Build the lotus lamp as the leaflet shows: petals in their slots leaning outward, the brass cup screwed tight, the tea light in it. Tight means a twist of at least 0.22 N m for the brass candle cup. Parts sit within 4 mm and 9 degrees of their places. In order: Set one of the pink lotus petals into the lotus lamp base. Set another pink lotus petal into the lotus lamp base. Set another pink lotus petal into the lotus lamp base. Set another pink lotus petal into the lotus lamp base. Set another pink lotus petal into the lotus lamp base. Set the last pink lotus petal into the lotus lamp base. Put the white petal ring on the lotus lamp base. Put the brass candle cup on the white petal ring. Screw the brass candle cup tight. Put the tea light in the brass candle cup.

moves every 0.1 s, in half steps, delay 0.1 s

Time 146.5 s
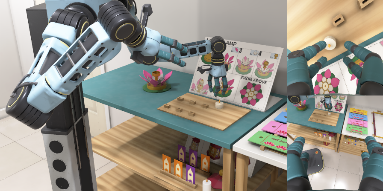C523 R508575487542557570587495452112t519434631i519566631m481566631r481434631e427593455 L578669644501600502477498597033t519525631i519475631m481475631r481525631e500618647

hold
hold
hold
hold
L499512502
L499522502
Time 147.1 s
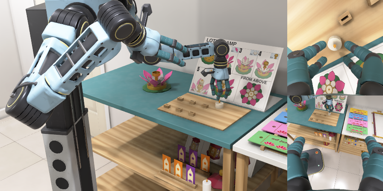C523 R508575487542557571587495452112t519434631i519566631m481566631r481434631e427593455 L579672642500600500477500597033t519525631i519475631m481475631r481525631e503618645

L500538500
L500546500
L500544500
L499536502
L497526501
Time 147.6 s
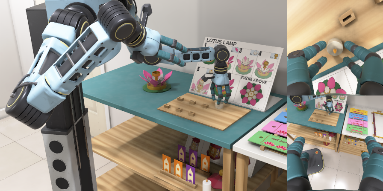C523 R508575487542557571587495452112t519434631i519566631m481566631r481434631e427593455 L580679642500600500477500597033t519525631i519475631m481475631r481525631e503617644

L497518501
hold
hold
hold
Lt500494500i500506500m500506500r500494500
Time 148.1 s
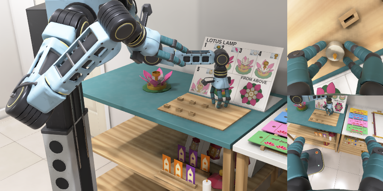C523 R508575487542557571587495452112t519434631i519566631m481566631r481434631e427593455 L579683642500600500477500597033t519525631i519475631m481475631r481525631e503618643

L499500502t500497500i500502500m500502500r500498500
Lt500495498i500508498m500508498r500492498
Lt500494500i500505500m500505500r500495500
Lt500496500
Lt500497501i500503501m500503501r500497501
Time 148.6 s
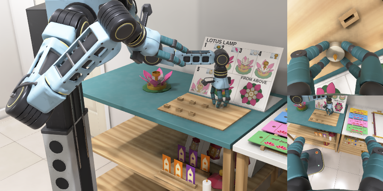C523 R508575487542557571587495452112t519434631i519566631m481566631r481434631e427593455 L580683642500600500477500597020t519518631i519482631m481482630r481518630e503618643

Lt500501500i500499500m500504500r500496500
Lt500497499i500504499m500503499r500497499
Lt500493498i500510497m500508497r500492497
Lt500492497i500513495m500511496r500490496
Li500511496r500490496
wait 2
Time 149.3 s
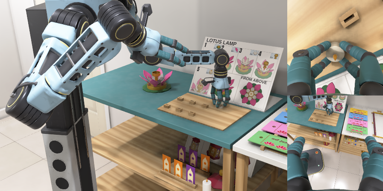C523 R508575487542557571587495452112t519434631i519566631m481566631r481434631e427593455 L580683642500600500477500597015t519515630i519485631m481484631r481516630e504618643

L497482501
L495462504
L483444518502500497500
L466436536504500493500
L441438559509500489500t500493498i500512495m500512495r500489496
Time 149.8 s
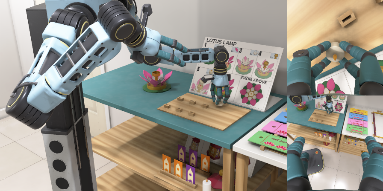C523 R508575487542557571587495452112t519434631i519566631m481566631r481434631e427593455 L579678642501600500477500597015t519515630i519485631m481484631r481516630e502618645

L419444581511500485500t500492497i500514494m500514494r500487495e399516553
L402454599514500483500t499491497i500515494r500486495e378510557
L394460610515500481500e365500555
L388464616515502481500e361490550
L386466619513500485500
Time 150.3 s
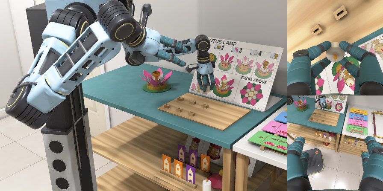C523 R508575487542557571587495452112t519434631i519566631m481566631r481434631e427593455 L564667658512599508476495597014t519515630i519485630m481485630r481515630e481621655

L385466621510500490500
L387466622
L387466622502500501500
L386466624499500506500
L386468624493500512500e440462524
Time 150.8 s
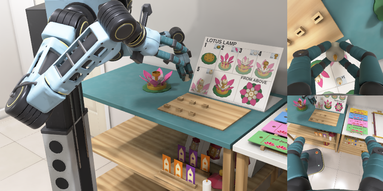C523 R508575487542557571587495452112t519434631i519566631m481566631r481434631e427593455 L542661683519597513476492597014t519515630i519485630m481485630r481515630e456615663

L388468625490500517500e459464527
L390472621486500520500
L393478619485500522500
L405496607486500520500
L419516590487500518500
